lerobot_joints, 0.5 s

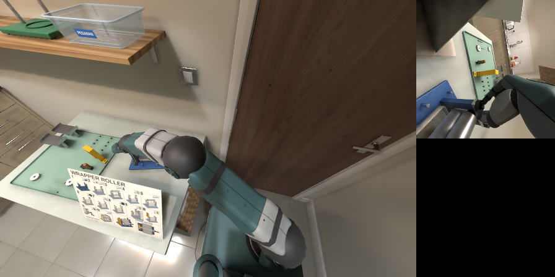R joints -71 52 74 7 -46, 321 703 158, 51 14 -85, -27 96 0, 6, tips 15 33 123, 16 64 125, 6 44 70. Torso joints 660. Base. Camera 12 190 803, 59 13 -80, 21 -98 0
{"j1.pos": -70.7, "j2.pos": 52.3, "j3.pos": 73.7, "j4.pos": 6.6, "j5.pos": -45.8, "grip.pos": 6, "thumb_x.pos": 14.8, "thumb_y.pos": 33.1, "thumb_z.pos": 123.4, "index_x.pos": 15.6, "index_y.pos": 64.2, "index_z.pos": 125.1, "middle_x.pos": 6.5, "middle_y.pos": 43.9, "middle_z.pos": 70.0, "t1.pos": 660.1, "forward.pos": 0.0, "left.pos": 0.0, "turn_left.pos": 0.0}

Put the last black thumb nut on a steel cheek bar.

{"j1.pos": -68.7, "j2.pos": 56.3, "j3.pos": 61.7, "j4.pos": 24.3, "j5.pos": -6.1, "grip.pos": 0, "thumb_x.pos": 17.6, "thumb_y.pos": 56.9, "thumb_z.pos": 114.5, "index_x.pos": 19.5, "index_y.pos": 36.9, "index_z.pos": 114.2, "middle_x.pos": 6.6, "middle_y.pos": 44.0, "middle_z.pos": 64.1, "t1.pos": 659.9, "forward.pos": 0.1, "left.pos": 0.0, "turn_left.pos": 0.0}
